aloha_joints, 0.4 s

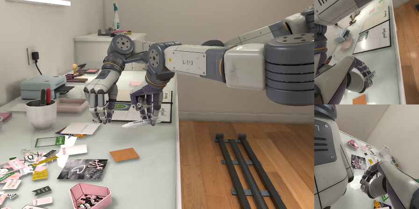R joints 66 14 -38 44 74 -70 -46, 734 -105 80, 0 14 -99, 53 84 12, 11, tips 16 33 124, 24 60 125, 6 58 125, -10 43 56, -22 41 51. L joints 79 8 -87 69 81 -51 -4, 605 -120 69, 0 0 -100, -43 90 0, 12, tips 15 -34 125, 23 -61 125, 6 -60 125, -10 -43 56, -22 -42 51. Torso joints 585. Camera 654 668 351, -8 -95 -29, -100 8 1
[1.376, 0.139, -1.515, 1.213, 1.421, -0.883, -0.072, 0.12, 0.015, -0.034, 0.125, 0.023, -0.061, 0.125, 0.006, -0.060, 0.125, -0.010, -0.043, 0.056, -0.022, -0.042, 0.051, 1.148, 0.241, -0.667, 0.760, 1.299, -1.230, -0.799, 0.11, 0.016, 0.033, 0.124, 0.024, 0.060, 0.125, 0.006, 0.058, 0.125, -0.010, 0.043, 0.056, -0.022, 0.041, 0.051, 0.585]

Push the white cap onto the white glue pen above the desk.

[1.375, 0.154, -1.446, 1.170, 1.667, -1.010, -0.546, 0.00, 0.016, -0.051, 0.119, 0.023, -0.052, 0.123, 0.005, -0.052, 0.122, -0.010, -0.043, 0.056, -0.022, -0.042, 0.051, 1.155, 0.252, -0.638, 0.746, 1.392, -1.352, -1.037, 0.00, 0.017, 0.048, 0.119, 0.022, 0.051, 0.123, 0.006, 0.053, 0.123, -0.011, 0.042, 0.056, -0.022, 0.041, 0.051, 0.584]
